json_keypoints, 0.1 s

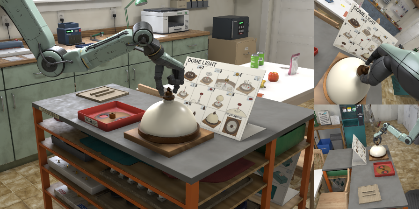R 653 -156 202, 0 -1 -100, 97 24 0, 25, tips 19 26 148, 20 87 150, 8 53 89, -13 48 79. Base. Camera 147 -1456 606, 32 90 -31, 94 -33 -1
{"arm": {"points": [653.4, -155.4, 321.8, 631.5, -161.6, 201.8, 675.2, -151.0, 201.7], "thumb": [19.0, 25.6, 148.3], "index": [19.7, 86.6, 149.9], "middle": [8.1, 52.8, 89.4], "ring": [-13.4, 48.2, 79.5]}, "base": [0.0, 0.0, 0.000]}

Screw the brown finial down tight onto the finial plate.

{"arm": {"points": [653.1, -156.4, 321.7, 634.3, -168.3, 201.6, 672.6, -144.2, 201.7], "thumb": [19.1, 25.4, 148.3], "index": [19.8, 87.1, 149.9], "middle": [8.2, 52.3, 89.0], "ring": [-13.4, 48.1, 79.5]}}
